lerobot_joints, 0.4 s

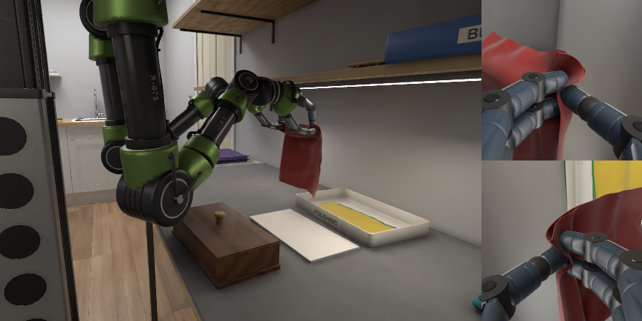R joints -31 -2 131 -44 -51 -148, 564 -66 1074, 74 -3 -67, -67 2 -74, 0, tips 0 -3 144, 12 7 146, -12 6 147. L joints -22 -4 133 -31 -45 -157, 572 103 1072, 74 -1 -67, 67 -2 74, 0, tips 0 7 144, 12 -4 146, -12 -4 146. Torso joints 617. Base. Camera 8 -727 1147, 44 87 -20, 89 -45 1
{"right_j1.pos": -31.2, "right_j2.pos": -1.9, "right_j3.pos": 131.2, "right_j4.pos": -44.3, "right_j5.pos": -51.0, "right_j6.pos": -147.6, "right_grip.pos": 0, "right_thumb_x.pos": 0.0, "right_thumb_y.pos": -3.4, "right_thumb_z.pos": 143.9, "right_index_x.pos": 11.5, "right_index_y.pos": 7.1, "right_index_z.pos": 145.6, "right_middle_x.pos": -11.5, "right_middle_y.pos": 5.9, "right_middle_z.pos": 146.8, "left_j1.pos": -22.4, "left_j2.pos": -4.1, "left_j3.pos": 133.2, "left_j4.pos": -30.6, "left_j5.pos": -45.5, "left_j6.pos": -157.1, "left_grip.pos": 0, "left_thumb_x.pos": 0.0, "left_thumb_y.pos": 6.9, "left_thumb_z.pos": 143.7, "left_index_x.pos": 11.5, "left_index_y.pos": -3.6, "left_index_z.pos": 146.1, "left_middle_x.pos": -11.5, "left_middle_y.pos": -3.8, "left_middle_z.pos": 145.7, "t1.pos": 617.2, "forward.pos": 0.0, "left.pos": 0.0, "turn_left.pos": 0.0}

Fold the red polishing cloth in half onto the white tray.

{"right_j1.pos": -31.0, "right_j2.pos": -2.0, "right_j3.pos": 131.3, "right_j4.pos": -44.3, "right_j5.pos": -51.0, "right_j6.pos": -147.6, "right_grip.pos": 0, "right_thumb_x.pos": 0.0, "right_thumb_y.pos": 17.7, "right_thumb_z.pos": 131.3, "right_index_x.pos": 11.5, "right_index_y.pos": -9.4, "right_index_z.pos": 138.0, "right_middle_x.pos": -11.5, "right_middle_y.pos": -14.2, "right_middle_z.pos": 136.3, "left_j1.pos": -22.5, "left_j2.pos": -4.1, "left_j3.pos": 133.2, "left_j4.pos": -30.7, "left_j5.pos": -45.5, "left_j6.pos": -157.1, "left_grip.pos": 0, "left_thumb_x.pos": 0.0, "left_thumb_y.pos": -14.0, "left_thumb_z.pos": 131.9, "left_index_x.pos": 11.5, "left_index_y.pos": 13.9, "left_index_z.pos": 136.6, "left_middle_x.pos": -11.5, "left_middle_y.pos": 13.1, "left_middle_z.pos": 136.6, "t1.pos": 617.2, "forward.pos": -1.0, "left.pos": 111.2, "turn_left.pos": 0.0}
